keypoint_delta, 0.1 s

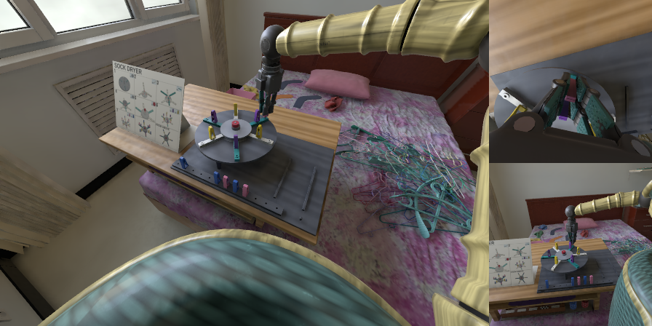R 92 375 621, 0 100 0, 52 0 -85, 13. Camera 524, 0 76 65, 100 0 0

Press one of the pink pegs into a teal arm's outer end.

R500505500507500489494500511
